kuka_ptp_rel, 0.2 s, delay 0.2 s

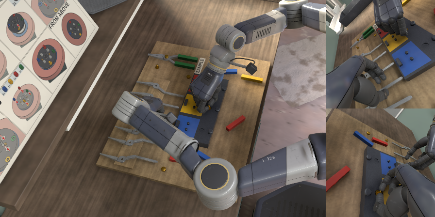R joints 41 62 -83 99 71 -64 -13, 464 -40 31, 1 0 -100, 42 91 0, 0, tips 18 34 106, 19 54 108, 7 45 63, -10 42 56, -22 42 51. L joints 23 81 -84 50 113 -73 -69, 593 84 53, 0 0 -100, -1 100 0, 18, tips 15 -30 124, 23 -63 125, 6 -63 125, -10 -41 66, -21 -39 59. Torso joints 496. Base. Camera 267 815 1094, 24 -59 -77, -95 -32 -5

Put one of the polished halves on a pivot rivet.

R: GRIP(8.6)
R: SET_thumb({thumb_x 0.0, thumb_y 1.6, thumb_z -0.1})
R: SET_index({index_x -0.5, index_y 2.9, index_z -0.1})
R: SET_middle({middle_x 0.0, middle_y -1.7, middle_z 5.5})
R: SET_ring({ring_x 0.0, ring_y -1.0, ring_z 4.3})
R: SET_little({little_x 0.3, little_y -1.2, little_z 3.3})
L: GRIP(18.1)
